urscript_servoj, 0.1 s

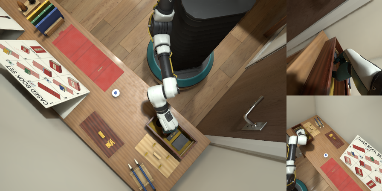R joints 14 13 86 30 -45 -49, 579 -292 38, 43 -19 -89, 78 58 25, 9, tips 16 30 124, 15 63 126, 7 45 63, -10 43 56, -22 42 51. Torso joints 388. Base. Camera 560 -407 1084, -16 2 -99, 16 99 0
servoj([0.2428, 0.2243, 1.4964, 0.5237, -0.7838, -0.8587])
rq_move(231)
set_thumb([0.016, 0.030, 0.124])
set_index([0.015, 0.063, 0.126])
set_middle([0.007, 0.045, 0.063])
set_ring([-0.010, 0.043, 0.056])
set_little([-0.022, 0.042, 0.051])
set_torso([0.388])
set_base([0.000, 0.000, 0.0000])

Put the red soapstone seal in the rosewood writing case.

servoj([0.2109, 0.2047, 1.5158, 0.4666, -0.7310, -0.8860])
rq_move(255)
set_thumb([0.016, 0.047, 0.119])
set_index([0.018, 0.045, 0.119])
set_middle([0.006, 0.045, 0.063])
set_ring([-0.010, 0.044, 0.055])
set_little([-0.021, 0.041, 0.051])
set_base([0.000, 0.000, 0.0002])
